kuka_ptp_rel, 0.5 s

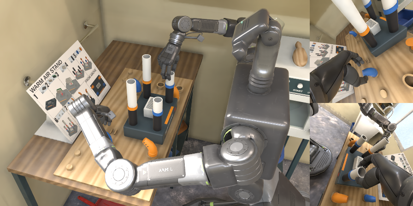R joints 71 82 -56 117 117 -73 -42, 357 -293 228, 1 0 -100, 26 97 0, 29, tips 16 25 124, 25 69 125, 6 69 125, -10 43 55, -22 42 51. L joints 72 16 -60 66 88 -76 -48, 548 4 124, 1 0 -100, -1 100 0, 41, tips 15 -19 124, 23 -75 125, 6 -75 125, -10 -40 66, -21 -39 60. Torso joints 275. Base. Camera 90 770 1009, 23 -72 -65, -95 -31 0

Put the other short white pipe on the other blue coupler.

R: PTP_REL {A1 0.29, A2 -0.01, A3 0.28, A4 -0.13, A5 0.24, A6 -0.47, A7 0.13}
R: GRIP(32.0)
R: SET_thumb({thumb_x -5.0, thumb_y -38.3, thumb_z 15.3})
R: SET_index({index_x 3.0, index_y 22.8, index_z 6.8})
R: SET_middle({middle_x 0.5, middle_y 18.6, middle_z 7.0})
L: GRIP(41.6)
